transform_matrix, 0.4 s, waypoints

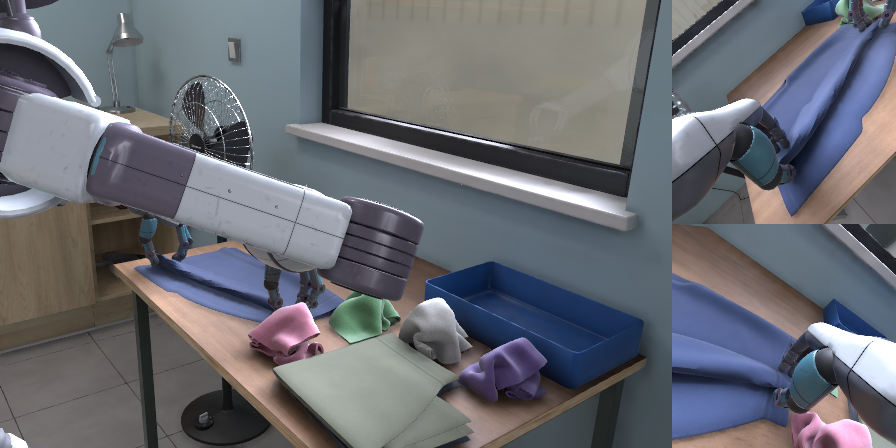R 594 -45 33, -2 0 -100, 100 -4 -2, 31, tips 21 32 153, 30 84 154, 6 84 154. L 480 355 32, -1 0 -100, -97 24 1, 31, tips 21 -32 153, 30 -84 155, 6 -84 154. Base. Camera -62 -1091 619, 56 77 -31, 81 -59 2
right matrix: 0.042 0.999 -0.017 0.594 0.999 -0.042 0.000 -0.045 0.000 -0.017 -1.000 0.033; gripper: 0.031; thumb: 0.021 0.032 0.153; index: 0.030 0.084 0.154; middle: 0.006 0.084 0.154
left matrix: -0.241 -0.971 -0.006 0.480 -0.971 0.241 0.003 0.355 -0.001 0.006 -1.000 0.032; gripper: 0.031; thumb: 0.021 -0.032 0.153; index: 0.030 -0.084 0.155; middle: 0.006 -0.084 0.154
base: 0.000 0.000 0.000

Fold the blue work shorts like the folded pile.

right matrix: 0.042 0.998 -0.053 0.511 0.999 -0.042 0.000 -0.043 -0.002 -0.053 -0.999 0.040; index: 0.030 0.084 0.155
left matrix: -0.334 -0.941 -0.053 0.388 -0.942 0.334 0.016 0.356 0.003 0.055 -0.998 0.039; gripper: 0.032; middle: 0.006 -0.084 0.155
